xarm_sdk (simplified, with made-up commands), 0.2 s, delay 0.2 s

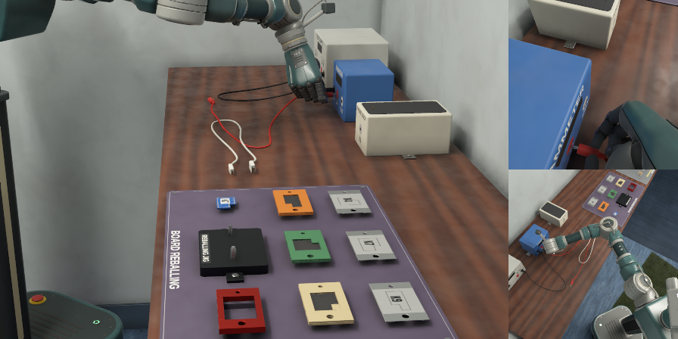R 368 -661 32, 52 -18 -84, -77 -51 -37, 1, tips 17 34 106, 19 56 108, 7 44 67, -10 41 60, -22 41 54. Base. Camera -1244 -1471 536, 79 49 -35, 53 -85 0
arm.set_servo_cartesian([368.4, -660.6, 32.5, -156.1, -23.9, -66.6])
arm.set_gripper_position(7)
arm.move_thumb(17.4, 34.4, 106.0)
arm.move_index(18.5, 56.4, 107.9)
arm.move_middle(6.6, 43.9, 67.2)
arm.move_ring(-9.9, 41.2, 59.8)
arm.move_little(-21.7, 40.8, 54.3)
base.move(0.0, 0.0, 0.0)

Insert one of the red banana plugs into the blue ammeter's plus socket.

arm.set_servo_cartesian([373.1, -664.4, 32.5, -156.1, -23.9, -66.6])
arm.set_gripper_position(0)
arm.move_thumb(20.5, 53.9, 94.8)
arm.move_index(22.8, 39.1, 95.8)
arm.move_middle(6.5, 43.8, 64.6)
arm.move_ring(-9.8, 42.4, 57.2)
arm.move_little(-21.7, 40.8, 52.3)
base.move(0.1, -0.1, 0.0)
